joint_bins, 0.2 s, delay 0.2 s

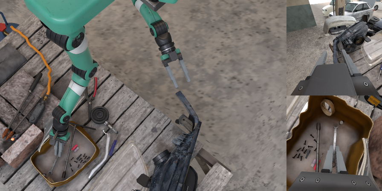R joints 82 -13 71 15 -30 154, 68 -459 805, 20 -46 -87, -92 -39 0, 8. L joints -18 -34 125 2 -27 -1, 295 100 1063, 85 -29 -44, -32 -95 2, 50. Torso joints 474. Base. Camera 650 -521 2559, -26 28 -92, 72 70 1

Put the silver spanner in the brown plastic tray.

128 128 127 129 129 127 0 128 128 128 128 128 128 159 128 128 128 128
